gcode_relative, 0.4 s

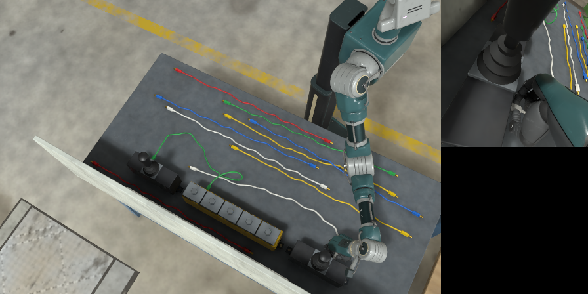R 391 -535 46, 16 -14 -98, -98 -10 -15, 0, tips 13 36 105, 18 58 109, 7 45 63, -10 43 56, -22 41 51. Base. Camera 366 -910 1760, -32 21 -92, 70 71 -9

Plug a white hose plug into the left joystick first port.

G91 G1 X-1.0 Y-1.0 Z0.5 A1.0 B0.1 C1.7 S0.0
M100 (base) 0.1 -0.4 -0.1
